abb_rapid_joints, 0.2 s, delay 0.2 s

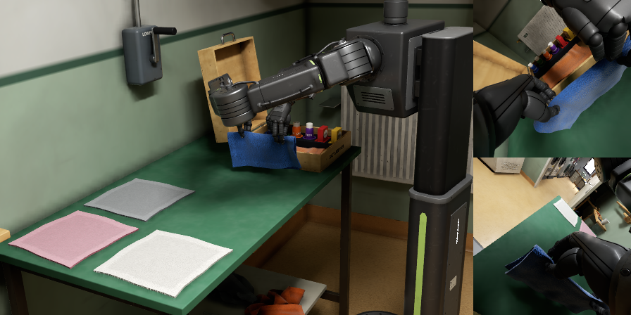R joints 77 18 -96 106 84 -48 -16, 370 100 953, 0 0 -100, -19 98 0, 2, tips 13 35 103, 20 50 105, 5 49 105, -9 36 47, -19 35 43. L joints 64 48 -74 97 95 -58 -38, 505 128 954, -1 1 -100, -19 98 1, 3, tips 13 -34 103, 19 -51 105, 5 -49 105, -8 -36 47, -18 -35 43. Torso joints 779. Base. Camera -704 1544 1532, 62 -71 -33, -76 -65 -4
T_ROB_R: MoveAbsJ [77.0,18.1,-95.7,105.8,84.3,-48.4,-15.7], vmax, fine, tool0;
T_ROB_R: g_MoveTo 2.2;
T_ROB_R: Set_thumb [13.1,34.6,102.8];
T_ROB_R: Set_index [19.8,49.8,104.9];
T_ROB_R: Set_middle [4.7,49.0,104.9];
T_ROB_R: Set_ring [-8.9,36.1,47.1];
T_ROB_R: Set_little [-18.8,35.4,42.6];
T_ROB_L: MoveAbsJ [64.3,48.4,-74.1,97.5,95.0,-58.0,-38.5], vmax, fine, tool0;
T_ROB_L: g_MoveTo 3.2;
T_ROB_L: Set_thumb [13.1,-34.5,102.6];
T_ROB_L: Set_index [19.4,-51.2,104.6];
T_ROB_L: Set_middle [5.3,-49.5,104.6];
T_ROB_L: Set_ring [-8.2,-36.0,46.7];
T_ROB_L: Set_little [-18.2,-34.9,42.8];
Set_torso [779.3];
Set_base [0.0,0.0,0.0];

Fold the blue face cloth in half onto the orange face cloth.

T_ROB_R: MoveAbsJ [77.0,17.7,-95.8,105.7,84.1,-48.5,-15.3], vmax, fine, tool0;
T_ROB_R: g_MoveTo 0.0;
T_ROB_R: Set_thumb [13.6,42.7,99.8];
T_ROB_R: Set_index [18.8,44.5,103.1];
T_ROB_R: Set_middle [4.5,43.2,102.1];
T_ROB_R: Set_ring [-9.1,35.9,47.6];
T_ROB_R: Set_little [-18.6,35.4,42.5];
T_ROB_L: MoveAbsJ [64.2,48.8,-74.0,97.6,95.2,-57.9,-38.8], vmax, fine, tool0;
T_ROB_L: g_MoveTo 0.0;
T_ROB_L: Set_thumb [14.2,-41.5,100.3];
T_ROB_L: Set_index [18.6,-46.3,102.9];
T_ROB_L: Set_middle [4.6,-45.3,103.0];
T_ROB_L: Set_ring [-8.3,-35.8,46.9];
T_ROB_L: Set_little [-17.9,-34.9,42.9];
Set_base [6.7,-31.5,0.0];
